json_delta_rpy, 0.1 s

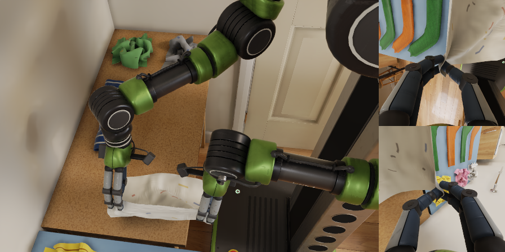R 461 229 907, 0 74 -67, 0 67 74, 0, tips 0 -7 145, 12 4 148, -12 1 147. L 252 231 906, 16 40 -90, -1 -91 -41, 0, tips 0 3 146, 12 -5 147, -12 -5 147. Base. Camera 223 535 1697, 10 -56 -82, -99 -14 -3

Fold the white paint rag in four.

{"right": {"position": {"x": 3.9, "y": -1.0, "z": -3.1}}, "left": {"position": {"x": 3.4, "y": -0.5, "z": -2.9}, "rotation": {"roll": -0.2, "pitch": 0.1, "yaw": 0.2}}}
